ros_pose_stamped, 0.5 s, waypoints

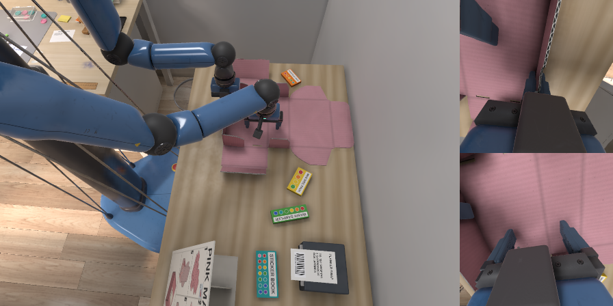R 509 77 769, 2 18 -98, 100 -10 0, 94. L 385 155 764, -1 -17 -99, -100 10 0, 7. Base. Camera 430 -447 1591, -4 45 -89, 100 -1 -5
right_pose: {position: {x: 0.5085, y: 0.0769, z: 0.7692}, orientation: {x: -0.738, y: -0.669, z: -0.068, w: 0.061}}
right_gripper: {position: 0.0935}
left_pose: {position: {x: 0.3846, y: 0.1551, z: 0.7640}, orientation: {x: 0.669, y: -0.738, z: 0.060, w: 0.062}}
left_gripper: {position: 0.0071}
base: {forward: 0.0000, left: 0.0000, turn_left: 0.000}

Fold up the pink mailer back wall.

right_pose: {position: {x: 0.5540, y: 0.0034, z: 0.7817}, orientation: {x: -0.741, y: -0.672, z: -0.006, w: 0.005}}
left_pose: {position: {x: 0.3850, y: 0.1565, z: 0.7539}, orientation: {x: 0.670, y: -0.737, z: 0.058, w: 0.065}}
left_gripper: {position: 0.0000}
base: {forward: 0.0001, left: -0.0001, turn_left: 0.000}
